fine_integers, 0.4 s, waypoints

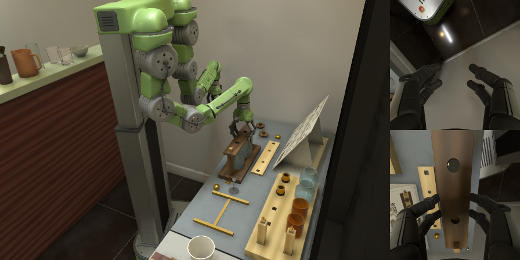R 363 106 125, 0 0 -100, -95 30 0, 52, tips 19 -34 146, 18 34 146, -18 34 146, -18 -34 146. L 169 529 64, 0 0 -100, -68 74 0, 51, tips 19 34 146, 18 -34 146, -18 -34 146, -18 33 146. Base. Camera 410 -1109 878, -20 84 -51, 98 19 -6
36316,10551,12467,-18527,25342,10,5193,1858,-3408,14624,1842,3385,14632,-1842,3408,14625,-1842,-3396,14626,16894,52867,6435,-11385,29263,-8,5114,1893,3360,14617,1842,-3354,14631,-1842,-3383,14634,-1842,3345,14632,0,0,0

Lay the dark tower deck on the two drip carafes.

36302,10613,12507,-18540,25339,25,6832,1858,-4285,14636,1842,4252,14650,-1842,4272,14643,-1842,-4271,14651,16918,52878,6422,-11383,29261,3,5126,1893,3335,14615,1842,-3341,14636,-1842,-3375,14640,-1842,3360,14637,13,1,-1
